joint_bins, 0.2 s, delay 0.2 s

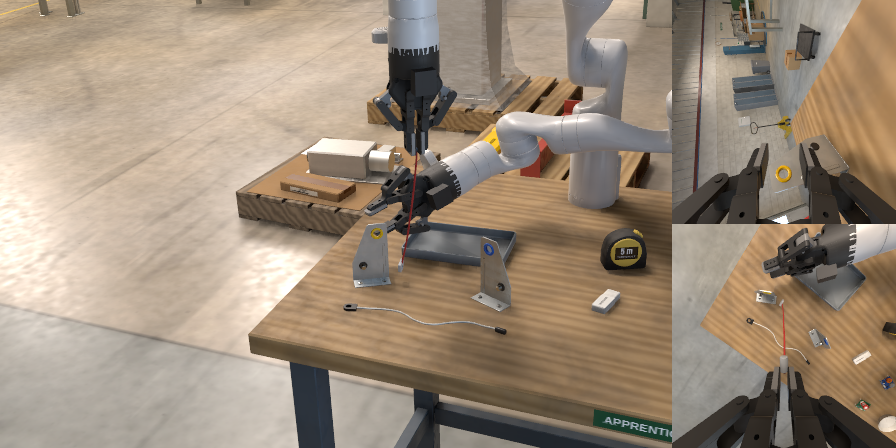R joints 35 34 40 69 -21 84 -104, 573 -206 294, 1 0 -100, -96 29 -1, 7. L joints 89 95 76 33 0 51 3, 546 -360 94, 97 -5 -25, -25 12 -96, 35. Camera 1287 837 758, -43 -79 -43, -86 50 -7

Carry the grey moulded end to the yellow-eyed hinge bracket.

121 138 126 140 121 109 132 0 128 128 128 128 128 128 128 104
